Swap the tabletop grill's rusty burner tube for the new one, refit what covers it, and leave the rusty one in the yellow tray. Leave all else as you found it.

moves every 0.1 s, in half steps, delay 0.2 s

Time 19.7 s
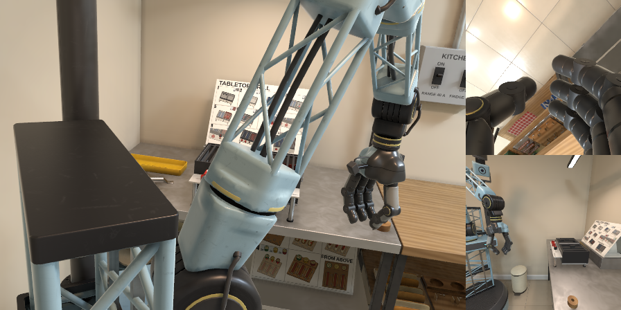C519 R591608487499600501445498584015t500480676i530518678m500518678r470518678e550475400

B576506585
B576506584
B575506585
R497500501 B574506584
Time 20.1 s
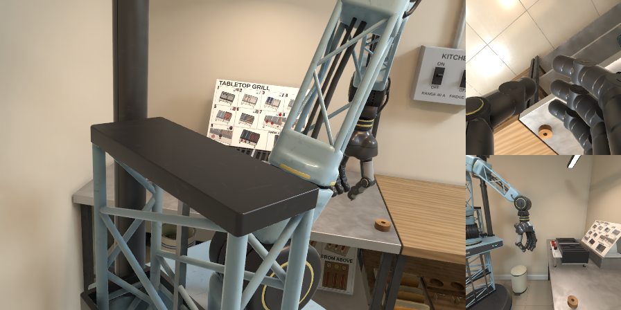C519 R585608522499600501429498570015t500480676i530518678m500518678r470518678e564475432

B572506581
B570506579
B567505575
B564505570
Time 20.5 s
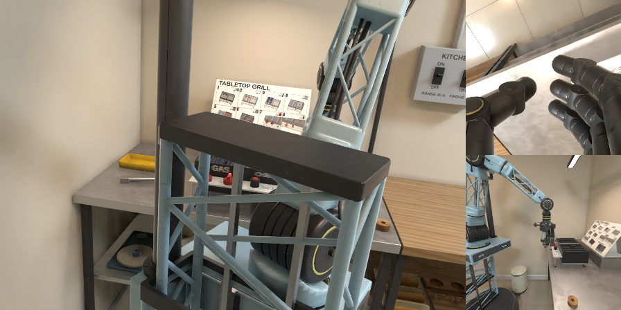C519 R566609561499600501413498550015t500480676i530518678m500518678r470518678e569475465

B560504566
B555504561
B550503555
R501500498 B544503550
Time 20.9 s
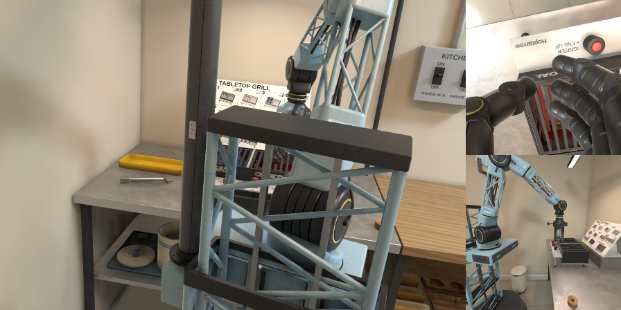C519 R547609587499600500405499532015t500480676i530518678m500518678r470518678e569475492

B538502543
B532502536
R501498498 B526502527
B520501520
